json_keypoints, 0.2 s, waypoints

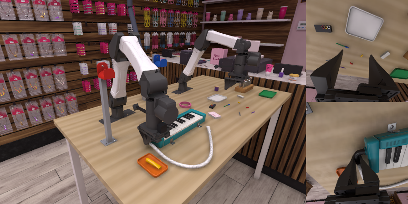R 357 -375 845, 0 1 -100, 7 100 1, 14. L 396 297 926, 0 2 -100, 0 100 2, 75. Camera 770 -773 1252, -64 67 -39, 72 69 0
{"right": {"points": [357.0, -376.4, 965.4, 356.0, -392.3, 845.3, 358.4, -358.6, 845.5]}, "left": {"points": [395.5, 294.8, 1045.5, 395.9, 344.3, 926.3, 395.7, 249.3, 924.7]}}

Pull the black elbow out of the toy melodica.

{"right": {"points": [354.7, -412.9, 967.7, 353.9, -444.6, 851.3, 355.6, -421.0, 847.4]}, "left": {"points": [395.5, 294.7, 1045.5, 395.9, 344.2, 926.3, 395.7, 249.2, 924.7]}}
